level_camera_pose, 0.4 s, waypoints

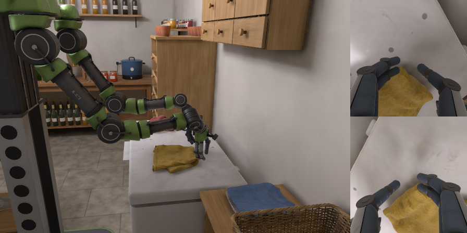R 147 572 1105, 15 99 8, -54 15 -83, 33, tips 0 -26 145, 12 25 147, -12 25 147. L 124 571 1255, 17 99 -4, 76 -15 -64, 34, tips 0 26 146, 12 -25 147, -12 -25 147. Base. Camera 1484, 0 32 95, 100 -1 0
R537643526515599508446515417033t500500500i500500500m500500500 L531643564517599496576485436034t500500500i500500500m500500500 B500500500

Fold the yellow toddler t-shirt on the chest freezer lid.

R521625513518598509447518417033 L512625572520598497575482436034m500501500
